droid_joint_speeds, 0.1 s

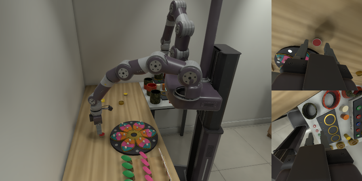R joints 70 -12 47 120 0 26 -70, 142 -408 1101, 0 1 -100, 0 -100 -1, 26. L joints -8 75 20 46 0 39 30, 556 118 863, -1 0 -100, 38 -93 -1, 56. Torso joints 864. Base. Camera 235 954 1574, 9 -89 -45, -99 -10 0

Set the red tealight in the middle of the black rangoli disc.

[0.00, 0.00, 0.00, 0.00, 0.00, 0.00, 0.00, 0.73, -0.06, 0.05, 0.06, 0.01, 0.00, -0.12, 0.06, 0.41, 0.000, 0.000, 0.000, 0.00]
